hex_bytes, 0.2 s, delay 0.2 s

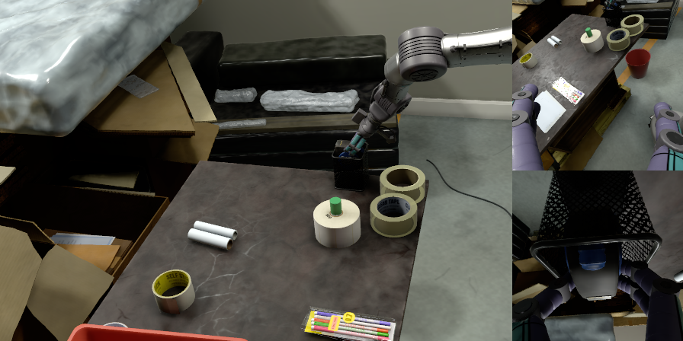R 117 821 1233, -55 81 20, -35 0 -94, 26, tips 0 -20 95, 8 17 97, -8 17 96. L 337 630 637, -45 48 75, 88 36 30, 83, tips 0 50 96, 8 -49 97, -8 -49 97. Camera 925, -8 57 82, 99 14 0

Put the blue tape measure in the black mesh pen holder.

813801819800800800DEF800800800800800800800800800800800800800800800000800800800800800800800800800
